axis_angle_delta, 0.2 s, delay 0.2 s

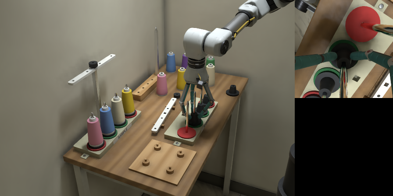R 418 -132 57, 1 -1 -100, 100 9 1, 28, tips 0 -21 198, 17 10 199, -18 10 199. Base. Camera -1 799 714, 48 -72 -50, -84 -54 -4

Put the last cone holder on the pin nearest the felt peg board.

position: 0.0 0.0 0.2; gripper: 3.9; thumb: 0.0 -0.4 0.1; index: 0.6 0.3 0.1; middle: -0.4 0.3 0.0
base: 0.0 0.0 0.0
